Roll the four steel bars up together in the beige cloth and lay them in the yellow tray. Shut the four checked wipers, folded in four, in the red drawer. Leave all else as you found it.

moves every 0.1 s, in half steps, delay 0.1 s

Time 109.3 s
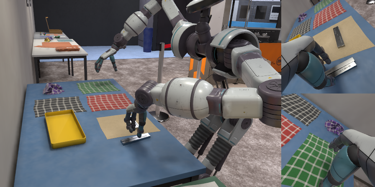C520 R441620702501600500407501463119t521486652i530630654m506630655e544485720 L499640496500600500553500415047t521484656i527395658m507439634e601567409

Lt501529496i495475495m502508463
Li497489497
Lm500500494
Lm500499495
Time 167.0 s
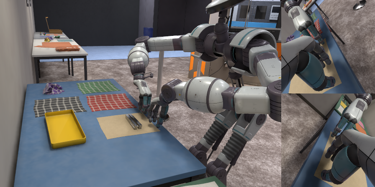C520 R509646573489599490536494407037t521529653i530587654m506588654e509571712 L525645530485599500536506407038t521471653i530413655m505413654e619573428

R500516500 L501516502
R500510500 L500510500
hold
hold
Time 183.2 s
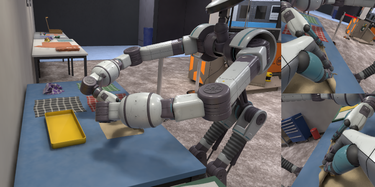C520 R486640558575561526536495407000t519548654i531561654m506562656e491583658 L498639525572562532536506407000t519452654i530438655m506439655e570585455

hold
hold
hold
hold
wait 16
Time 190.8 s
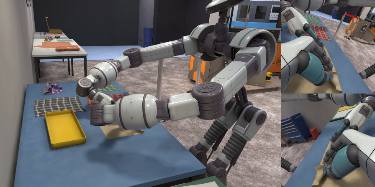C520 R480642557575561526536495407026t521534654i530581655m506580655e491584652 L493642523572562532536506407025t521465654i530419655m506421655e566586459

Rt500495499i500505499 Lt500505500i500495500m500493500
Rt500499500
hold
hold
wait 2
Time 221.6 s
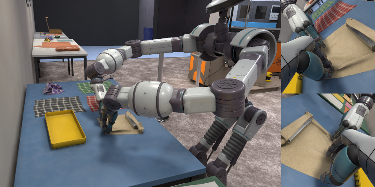C520 R454647550498600497536498407050t521522653i530593655m506593654e492573672 L465649514491600504536507407000t519450654i531439655m507438655e578578447

R503512496
R504512498
R502508499
hold
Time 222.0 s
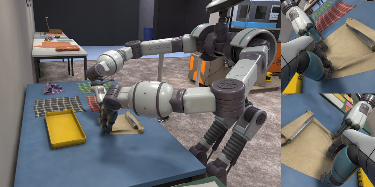C520 R455650549498600497536498407050t521522653i530593655m506593654e492574672 L465649514491600504536507407000t519450654i531439655m507438655e578578447

hold
R500502500499500498500
hold
hold
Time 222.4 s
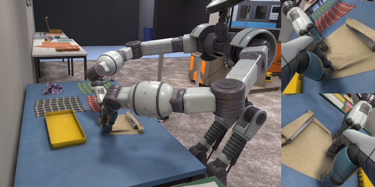C520 R455650549499600497536498407050t521522653i530593655m506593654e492574672 L465649514491600504536507407000t519450654i531439655m507438655e578578447

R499502498
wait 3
R500504500t501501500
Re498494501
hold
hold
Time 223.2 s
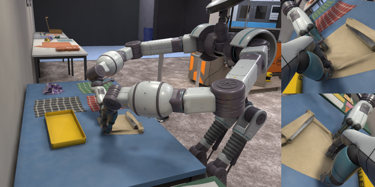C520 R456650549498600497536498407050t521522653i530593655m506593654e491573672 L465649514491600504536507407000t519450654i531439655m507438655e578578447

hold
R498506501
R497508499
Rt502501500
hold
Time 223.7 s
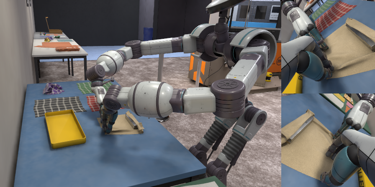C520 R455650549498600497536498407050t521523653i530593655m506593654e491573672 L465649514491600504536507407000t519450654i531439655m507438655e578578447

hold
Rt500504500i500496500m500497500
R501508497t500505500i500494500m500496500
Ri500494500m500496500
R502508495t500505500i500494500m500496500
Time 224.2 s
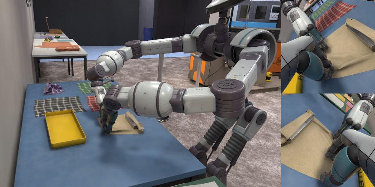C520 R455650549498600498536498407044t521524653i530588655m506589654e491573671 L465649514491600504536507407000t519450654i531439655m507438655e578578447

Rt500505500i500494500m500496500
R500508496t500506500i500494500m500496500
R500508496i500494500m500496501
Rt500507500i500494500m500496501
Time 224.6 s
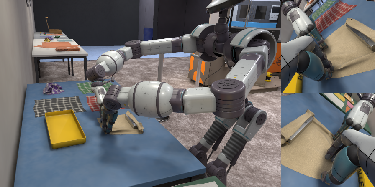C520 R456650548498600498536499407035t521526654i530579655m506584655e491573671 L465649514491600504536507407000t519450654i531439655m507438655e578578447

R500508496t501507500i500494500m500495500
R502508495t501507500i500494500m500494500
Rt501508499i500494499m500494499
R501510497t501508500i500493500m500494500
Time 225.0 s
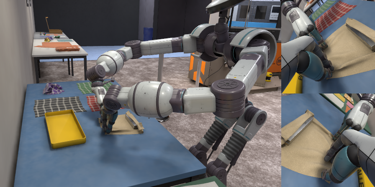C520 R456650548498600498536498407024t521531654i530573655m506578655e491573670 L465649514491600504536507407000t519450654i531439655m507438655e578578447

R500510496t501508500i500494500m500494500
R502510495t500507500i500495500m500495500
R502510495t500509499i500493500m500494500
R502510495t500510499i500494500m500495500
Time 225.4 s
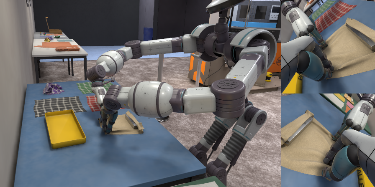C520 R456650547498600498536498407009t521537654i530565655m506570655e491573670 L465649514491600504536507407000t519450654i531439655m507438655e578579447

Rt501509499i500494499m500495500
R500510496t501508500m500494500
Rt501508499m500494499
R501510497t501508499m500495500
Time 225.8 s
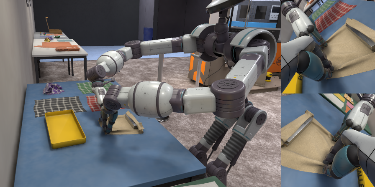C520 R456650546498600497536498407000t521542654i530561654m506564655e491573670 L465649514491600504536507407000t519450654i531439655m507438655e578579447

Rt501510499
hold
Rt501506498
Rt502517494i500490496m500495497
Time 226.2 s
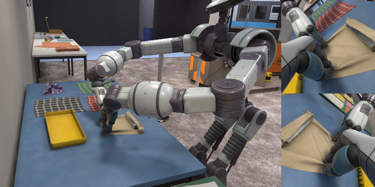C520 R456650546498600497536498407000t520545654i530563655m506561655e491573670 L465649514491600504536507407000t519450654i531439655m507438655e578579447

Rt504529489i499482492m500492495
Rt505537484i498477489m501490494
Rt505536485i497478490
hold
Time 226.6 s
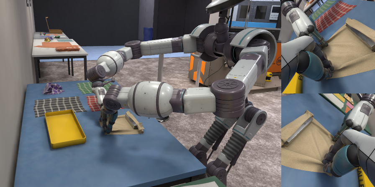C520 R457650546498600497536498407000t520547654i531561655m507560654e491574670 L465649514491600504536507407000t519450654i531439655m507438655e578579447

hold
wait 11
R500502500498500501500 L500500500e497490499
R500496500496500502500 L500494500499500498500
R500488500495500503500 L500490500
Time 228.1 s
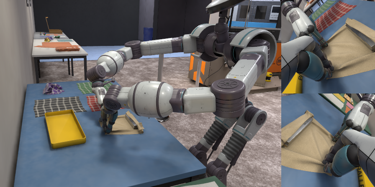C520 R457650546498600496536497407000t519546654i531561654m507560654e491574671 L465648514491600504536506407000t519450654i531439655m507438655e578577447

R501482502495500503500 L503488501497500499500
R504480503495500503500 L505482502498500501500
R508478503495500504500 L506478504499500503500
R511476504498500505500 L510478502497500504500
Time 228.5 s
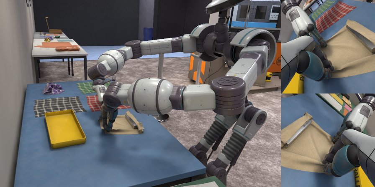C520 R457646546496600493536495407000t519546654i531561654m507560654e492573674 L466645514491600503536506407000t519450654i531439655m507438655e579575446

R511476504498500505500e501480517 L511476504498500505500
R508484503 L508484503
hold
hold
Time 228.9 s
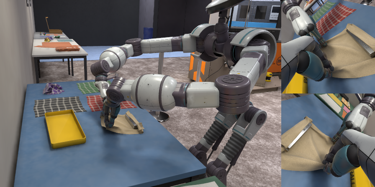C520 R459642547492599492536495407000t519546654i530561654m507560654e492570677 L468641515488599501536505407000t519450654i531439655m507438655e581573444

R497502499
hold
hold
hold
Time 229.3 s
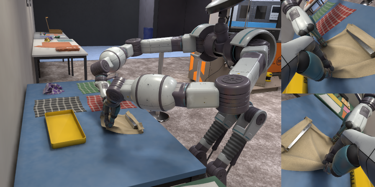C520 R459642547493599492536495407000t519546654i530561654m507560654e492570676 L467641515489599501536506407000t519450654i531439655m507438655e581573444

R502500499
R502500499
hold
hold
hold
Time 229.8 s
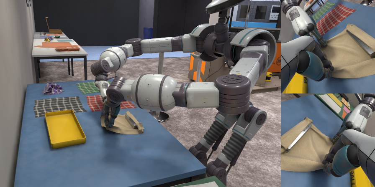C520 R459642547493599492536495407000t519546654i530561654m507560654e492570676 L467641515489599501536506407000t519450654i531439655m507438655e581573444

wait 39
R516484506499500503500 L515484504497500504500
R531468514497500508500 L531468510495498509500
R539458517496502511500 L542458513496498511500e538472473
R542462518496502511500 L544460514498500510500e536472474
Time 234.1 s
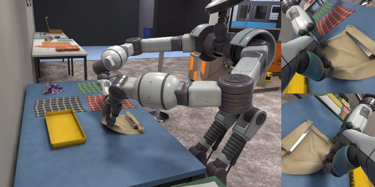C520 R463637549489599490536495407000t519546654i530561654m507560654e494567683 L471637516484599499536505407000t519450654i531439655m507438655e586570440

R541466516496500511500 L542466513498500510500
R541472516495500509500 L542472513496500511500
R540470514495500509500e515476537 L543470515496500511500
R542472518496500511500e515474537 L544470514496500511500
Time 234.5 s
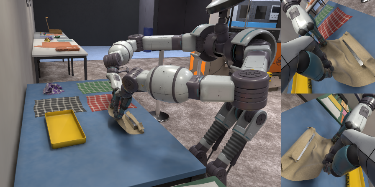C520 R471630552481597487536495407000t519546654i530561654m507560654e497562691 L480629519476597496536505407000t519450654i531439654m507438655e594565436

R546478518495500513500e517482536 L547476515496500511500
R550490521495500513500e520490542 L552490517495500513500
R549492519495500513500 L551492518494498516500
R551496520495500513500 L553496519494500516500
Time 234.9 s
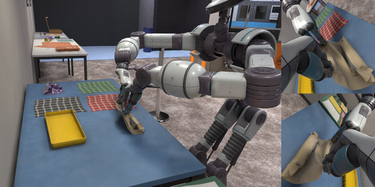C520 R481626556471594484536495407000t519546654i530561654m507560654e501559700 L490625523467594492536505407000t519450654i531439654m507438655e603562432

R549500519494500516500 L548498517496500515500e540496486
R546508518494500516500 L547508515495500513500
R543512515493502514500 L543512517495500513500
R538516515495502513500 L541516516495500513500
